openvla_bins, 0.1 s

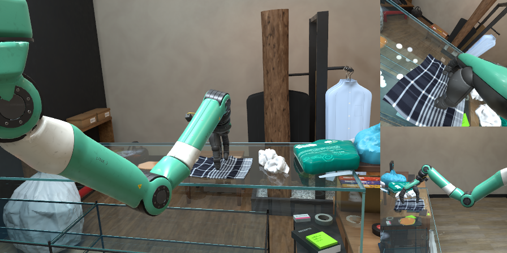R 110 122 1222, 7 97 22, 24 -23 94, 83, tips 21 6 154, 30 109 155, 6 110 155. Camera 1478, -7 -97 -22

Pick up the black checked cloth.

128 130 129 128 128 128 178 128 128 128 128 128 128 128 128 128
